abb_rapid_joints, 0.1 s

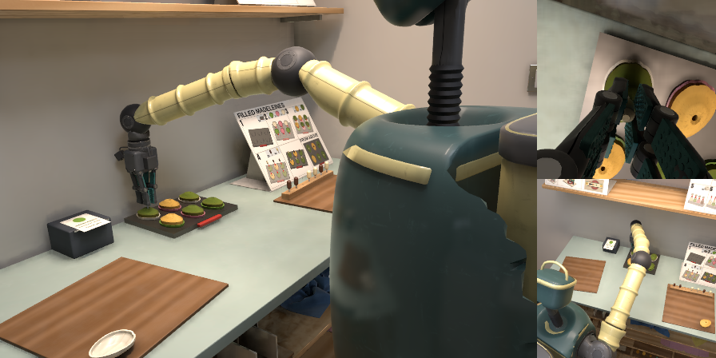R joints 116 -3 39 53 -36 -72 20, 945 76 76, 0 0 -100, 24 -97 1, 10. Torso joints 530. Base. Camera -312 592 514, 76 -58 -29, -62 -78 -5
MoveAbsJ [115.9,-3.2,39.2,53.2,-35.6,-71.9,20.4], vmax, fine, tool0;
g_MoveTo 9.9;
Set_torso [529.6];
Set_base [0.0,0.0,0.0];

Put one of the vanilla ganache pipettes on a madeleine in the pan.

MoveAbsJ [115.2,-2.7,40.5,53.3,-37.4,-72.0,21.2], vmax, fine, tool0;
g_MoveTo 8.2;
Set_base [-0.1,0.1,0.0];
